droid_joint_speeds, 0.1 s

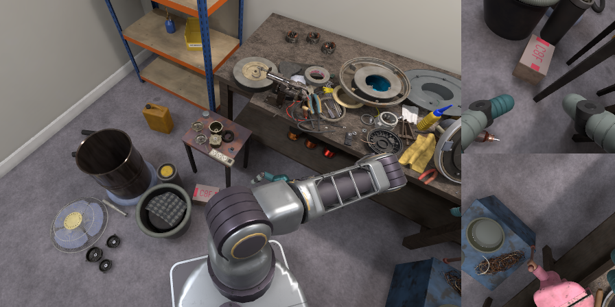R joints -20 39 1 84 -21 66 -59, 716 2 1017, 0 0 -100, 0 100 0, 202, tips 0 -119 232, 37 116 235, 0 116 235, -37 116 235. L joints 9 95 -39 88 -17 36 -79, 240 529 399, -69 34 -64, 8 91 40, 66, tips 0 48 232, 37 -164 207, 0 -46 235, -37 -161 210. Torso joints 8. Camera -9 67 1694, 11 49 -86, 98 -22 0

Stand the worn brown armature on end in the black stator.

[0.00, 0.00, 0.00, 0.00, 0.00, 0.00, 0.00, 0.00, 0.000, 0.000, 0.000, 0.000, 0.000, 0.000, 0.000, 0.000, 0.000, 0.000, 0.000, 0.000, 0.08, -0.06, 0.03, 0.14, 0.21, -0.50, 0.35, 0.67, 0.000, 0.000, 0.000, 0.000, 0.000, 0.000, 0.000, 0.000, 0.000, 0.000, 0.000, 0.000, 0.000]
